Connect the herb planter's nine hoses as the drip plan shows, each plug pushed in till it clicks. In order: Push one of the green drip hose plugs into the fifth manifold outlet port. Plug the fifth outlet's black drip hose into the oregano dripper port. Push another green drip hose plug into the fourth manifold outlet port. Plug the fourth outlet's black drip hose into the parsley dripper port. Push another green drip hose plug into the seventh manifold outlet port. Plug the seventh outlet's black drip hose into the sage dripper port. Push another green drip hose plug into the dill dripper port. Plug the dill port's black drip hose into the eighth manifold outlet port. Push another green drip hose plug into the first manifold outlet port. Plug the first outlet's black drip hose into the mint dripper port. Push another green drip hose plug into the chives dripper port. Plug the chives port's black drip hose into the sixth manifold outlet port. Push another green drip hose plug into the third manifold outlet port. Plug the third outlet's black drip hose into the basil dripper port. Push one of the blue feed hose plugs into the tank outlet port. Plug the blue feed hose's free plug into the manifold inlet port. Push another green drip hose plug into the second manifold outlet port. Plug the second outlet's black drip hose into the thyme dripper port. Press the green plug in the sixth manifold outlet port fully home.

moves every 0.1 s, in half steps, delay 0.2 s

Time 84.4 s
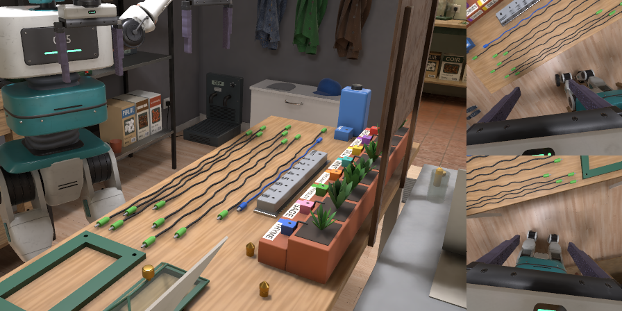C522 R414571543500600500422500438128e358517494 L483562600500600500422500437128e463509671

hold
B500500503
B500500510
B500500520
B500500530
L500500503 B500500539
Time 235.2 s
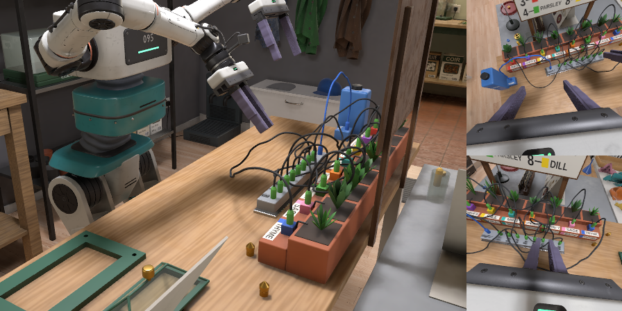C522 R523592520559574468453500412020e436520488 L543565597540586469438500421100e504522691

R488410506504494511540e470470502
R474422500505494509540e467478497
R459440493505494509540e459486488
R438464485505494509540e447496476
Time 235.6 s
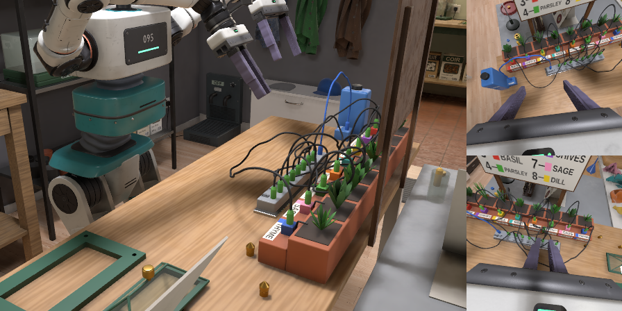C522 R519569521554580474457500410020e427512488 L543565597540586469439500421100e504522691

R424482481504494511540
R420494478503496510540
R428500482504496508540
R450502486
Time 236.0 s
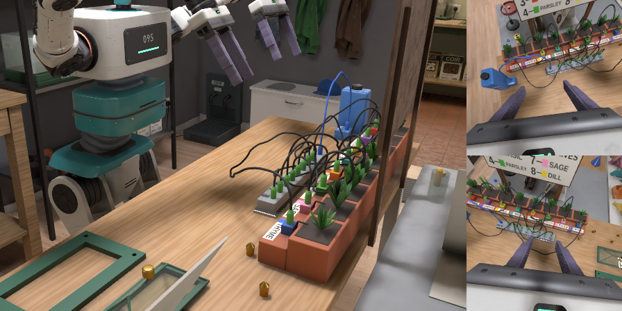C522 R504564517549585479462500408061e414512481 L543565597540586469438500421100e504522691

R471504492501498506500
R487502497
hold
hold
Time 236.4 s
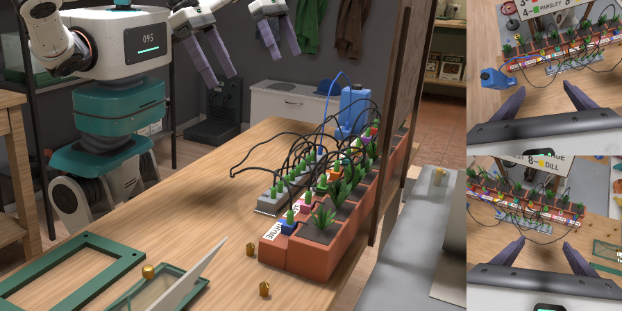C522 R496564515547586482463500407100e409514478 L543565597540586469439500421100e504522691

hold
hold
hold
hold
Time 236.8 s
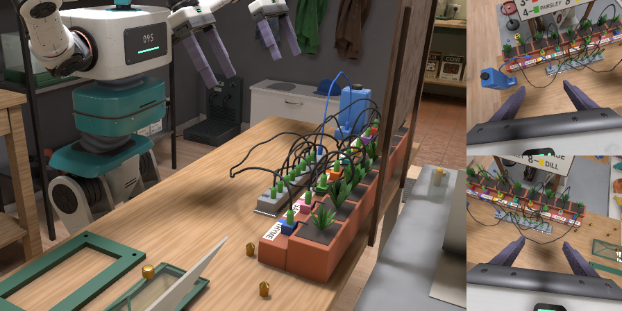C522 R496564515547587481463500407100e408514478 L543565597540586469439500421100e504522691

hold
hold
hold
hold
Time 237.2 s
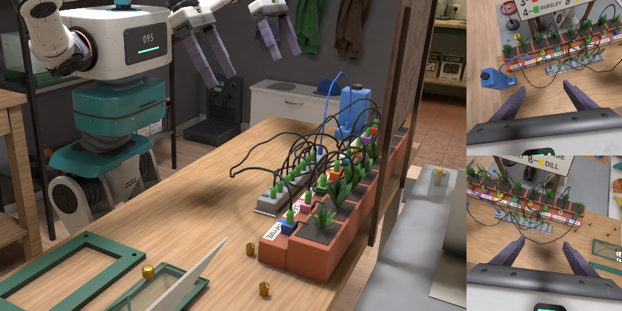C522 R496564515546587481463500407100e408514478 L543565597540586469439500421100e504522691

done
